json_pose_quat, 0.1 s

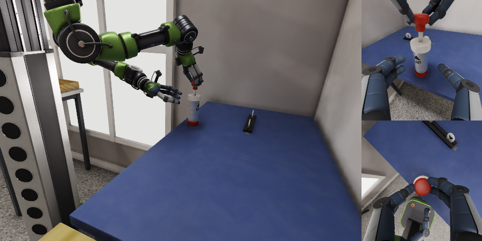R 530 100 196, 40 18 -90, 43 -90 0, 24, tips 0 -20 143, 12 20 146, -12 22 146. L 455 101 123, 94 -4 -34, -8 -99 -10, 66, tips 0 42 145, 12 -41 147, -12 -41 147. Base. Camera 439 -789 366, 4 93 -37, 100 -3 4
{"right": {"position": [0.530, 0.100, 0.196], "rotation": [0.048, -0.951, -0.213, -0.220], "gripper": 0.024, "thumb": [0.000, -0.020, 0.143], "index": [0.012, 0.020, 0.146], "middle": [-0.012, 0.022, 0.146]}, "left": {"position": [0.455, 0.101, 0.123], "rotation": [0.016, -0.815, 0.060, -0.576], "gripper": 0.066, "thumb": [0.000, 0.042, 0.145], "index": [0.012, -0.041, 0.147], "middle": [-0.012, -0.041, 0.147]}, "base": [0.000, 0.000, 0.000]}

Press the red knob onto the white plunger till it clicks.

{"right": {"position": [0.530, 0.100, 0.195], "rotation": [0.050, -0.951, -0.213, -0.218], "gripper": 0.009, "thumb": [0.000, 0.006, 0.131], "index": [0.012, -0.001, 0.138], "middle": [-0.012, -0.002, 0.138]}, "left": {"position": [0.456, 0.101, 0.123]}}
